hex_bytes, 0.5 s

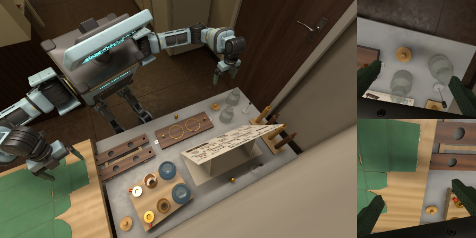R -445 659 172, 12 99 -12, 72 0 69, 110. L 259 675 672, -1 100 0, 90 1 43, 110. Base. Camera 1604, 0 86 52, 100 0 0

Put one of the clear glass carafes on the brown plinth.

80080080080080080000077E9528F08037F87F84D4800800800
